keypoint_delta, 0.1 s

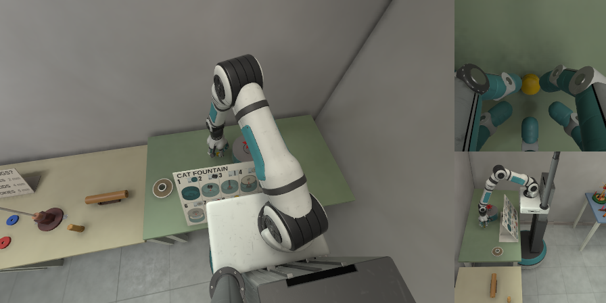R -52 907 530, 0 100 0, -42 0 91, 39, tips 0 -27 146, 27 -8 147, 16 23 147, -16 22 146, -26 -8 147. Base. Head -10 60. Camera 956, 0 87 50, 100 0 0

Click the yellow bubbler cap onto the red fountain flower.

R500504500502499495498499503t500500500i498501500m499499500r500500500l501500500 B500500500
